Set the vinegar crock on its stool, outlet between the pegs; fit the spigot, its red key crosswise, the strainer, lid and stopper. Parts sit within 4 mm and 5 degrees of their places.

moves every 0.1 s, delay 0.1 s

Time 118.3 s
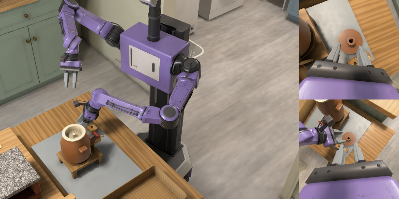C541 R410806617494584446401500510028e396761729 L419851595448585495491500600051e528811573

hold
hold
hold
hold
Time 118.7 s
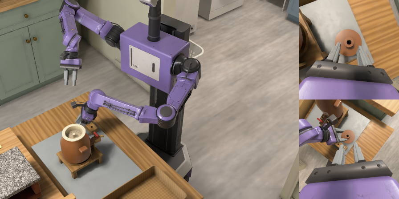C541 R409806621495584446401500510028e396763733 L416854596449586495490500600051e525812575

L499502499
L497505499
L493511499e495509506
L489517499
L487521499
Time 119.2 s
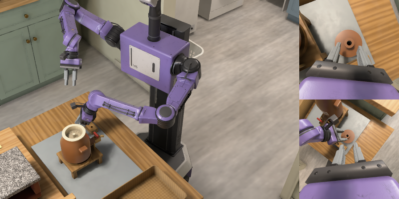C541 R409806621494584446401500510028e396763733 L415855596449586495490500600051e525813575

L487522498
L489519499
L492514499
L495508500
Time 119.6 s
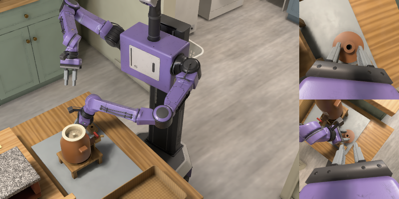C541 R409806621495584446401500510028e396763733 L412862595449586495490500600051e522816578

hold
hold
hold
L501500500500500500460
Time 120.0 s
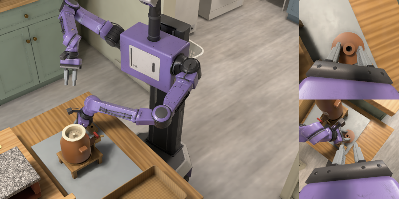C541 R409806621495584446401500510028e396763732 L411863595449586495490500600051e521817579

L501500500500500500460
L501500500500500500461
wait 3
L500497500
L500491500
L500481499
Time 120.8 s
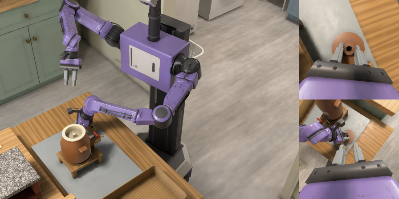C541 R409806621495584446401500510028e396763733 L411863595449586495490500600035e521817579

L500470499
L500457498500498500500
L501446496500497500500
L501435494500495500500
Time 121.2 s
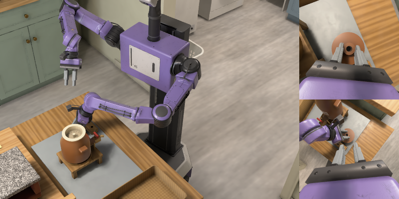C541 R409806621495584446401500510028e396763732 L411857595449586495490500600035e520814578

L502430492500494500500
L503426492500493500500e495464496
L503425491500493500500e494461498
L503425490500492500500
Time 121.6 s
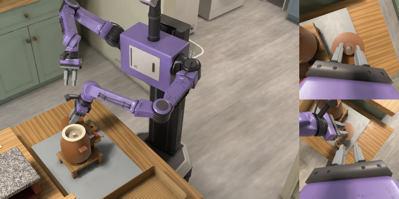C541 R409806621495584446401500510028e396763732 L411837593449586492484500599035e519803576

L503426488500492501500
L505428481500492501500
L508433472500491500500
L511444458500491500500
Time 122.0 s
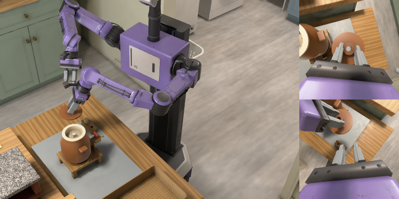C541 R409806621495584446401500510028e396763732 L412815589450586488477500597035e518791576

L514456446500491500500
L516472436500491500500
L517484431500491500500
L517494430500492500500
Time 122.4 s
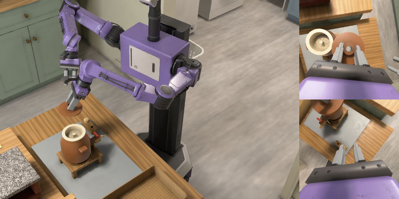C541 R409806621495584446401500510028e396763733 L416800576451586484468500595035e521782575

L516500434499493500500
L514509447499494501500
L510517462
L507520478e506517494
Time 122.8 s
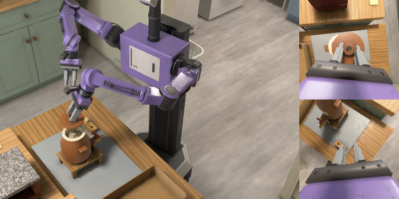C541 R409806621495584446401500510028e396763733 L420800556453586480461500592035e525781573

L503517489500499500500e503513497
L502512496
hold
hold
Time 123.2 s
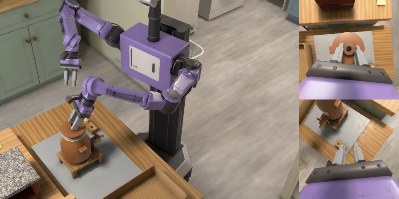C541 R409806620495584446401500510028e396763733 L422805550453586479459500591035e527786571

hold
hold
L500502500
L499504500
L499509500
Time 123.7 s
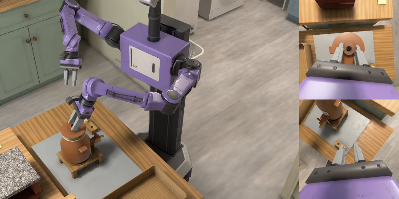C541 R409806621495584446401500510028e396763733 L422806550453586479459500591035e527786571

L500513501
L500514501
L501512500
hold
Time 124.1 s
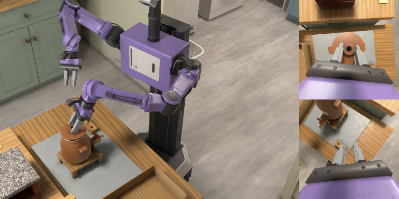C541 R409806621495584446401500510028e396763732 L422809550453586479459500591035e527788571

L500504500500500500518
hold
L500501500
hold
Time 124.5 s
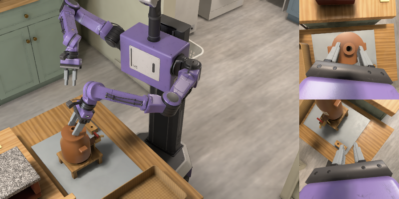C541 R409806621495584446401500510028e396763733 L422811550453586479459500591053e527789571

L500499500
hold
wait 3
R501504500500499500500 L502497501
R503508500500497500512 L504493502
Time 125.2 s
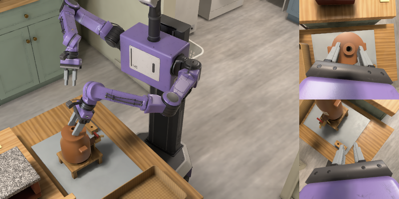C541 R409806621495584446401500510028e396763733 L422811550453586479459500591053e527789571

R506518500500494500500 L509486504
R509527500500491500500 L515480506
R513540499501488500500 L526476507
R517550499502485500500 L538475508
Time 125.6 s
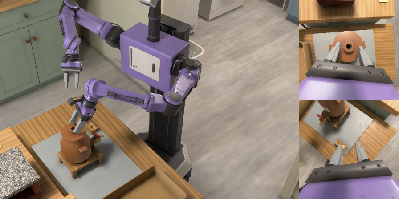C541 R411811621498584446400500504040e396765732 L424807551453586479459500591053e529787570

R520560498502482500500 L551479508
R522566498502480500500 L560485508500500500500
R523567498502480500500 L564491507
R522565499502481500500 L562494507
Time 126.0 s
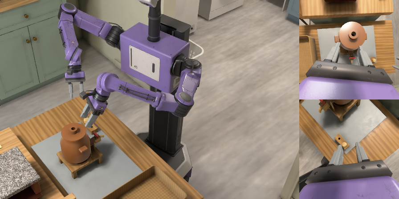C541 R416829620507585448401500486040e393768729 L439801554453585478459500591053e540785567

R519556500501483501500 L555496506e549505495
R515547500501486501500e494505480 L546497505e540506497
R511535500501489500500e495503484 L534498504
R508523500501493500500 L523499503
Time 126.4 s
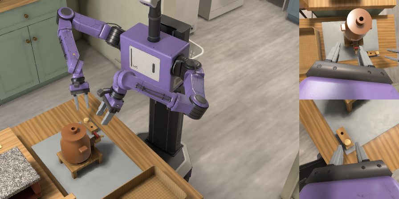C541 R422846620515586452405500469040e391771723 L455800556452585478458500591053e556787565

R505514500 L513500502
R502507500500498500500
hold
L501500500
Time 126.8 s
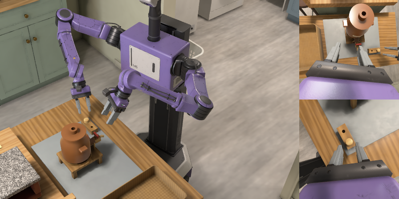C541 R423850620517587453406500465040e390771720 L459800556453586479459500591053e561787564

hold
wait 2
R501502499
R502505497
R503512494
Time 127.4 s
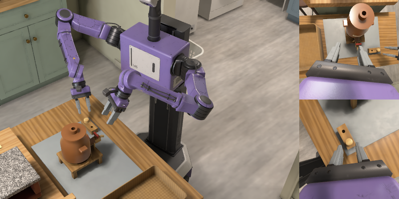C541 R423850619518587453406500465040e390771720 L459800556453586479459500591053e561787564

R504518491
R504522489
R505522488
R504518490
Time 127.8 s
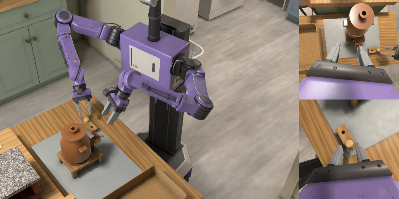C541 R424855617518587453407500465040e390772715 L459799556453586479459500591053e561787564

R503514492
hold
hold
hold
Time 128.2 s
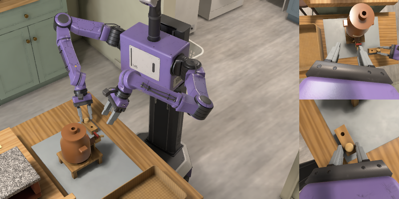C541 R425860615518587453406500465040e389772710 L459800556453586479459500591053e561787565

hold
R500500500500500500460
hold
hold
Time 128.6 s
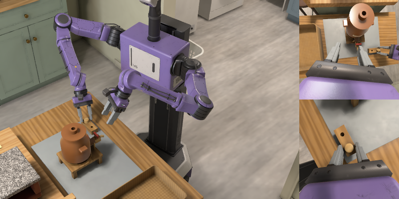C541 R425860614518587453406500465026e389773709 L459800556453586479459500591053e561787565

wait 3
R501496500
R501491500
R500481500
R500471498500501500500
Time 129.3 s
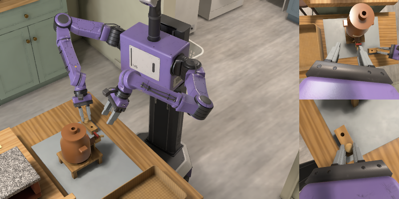C541 R425859614518587453406500465025e389772709 L459800556453586479459500591053e561787564

R499460491500504500500
R499451481500506500500
R499447469500510500500
R498445458500514500500
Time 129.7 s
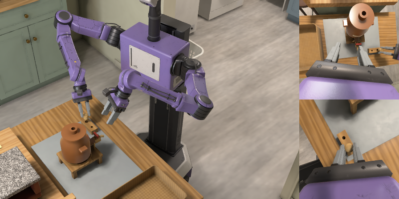C541 R425849613516587453406500467025e390769711 L459799556453586479459500591053e561787564

R498446451500516500500
R498446447500518500500
R498446446499518500500
R498445446499518500500
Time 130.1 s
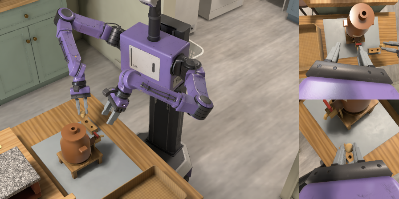C541 R424834599509587451402500481025e394761703 L459800556453586479459500591053e561787564

R498445447499518500500
R498445447499518500500
R498446447500518500500
R498446447500518500500
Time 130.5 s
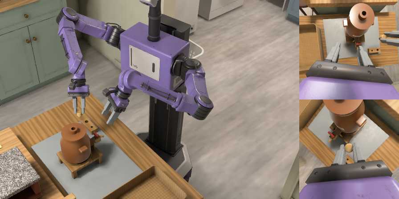C541 R424817584500587450400500500025e401754690 L459800556453586479459500591053e561787564

R498446447500518500500
R498448446499518500500
R498457444499517500500
R498471444499516500500
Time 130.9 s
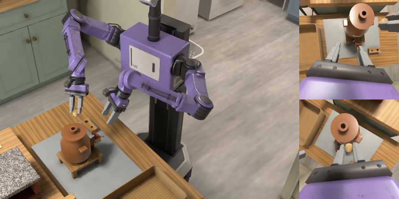C541 R423802568491587452402500519025e412749677 L459800556453586479459500591053e561787564

R498492453499513501500
R499509465499509501500
R498518479
R498518490
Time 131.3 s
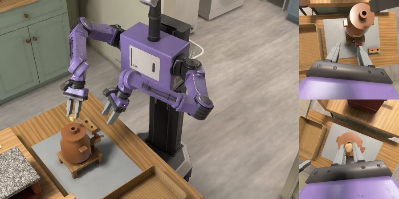C541 R423796553484587453405500533025e424752662 L459800556453586479459500591053e561787565

R498512497499501500500
hold
R500503500
hold
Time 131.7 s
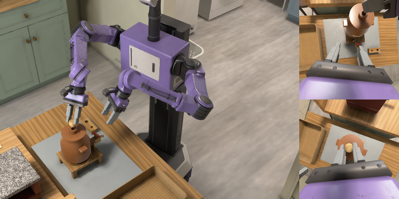C541 R422800550483586453406500535025e425755660 L459800556453586479459500591053e561787565

R500501500
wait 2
R500502500
R500505500
R500507500
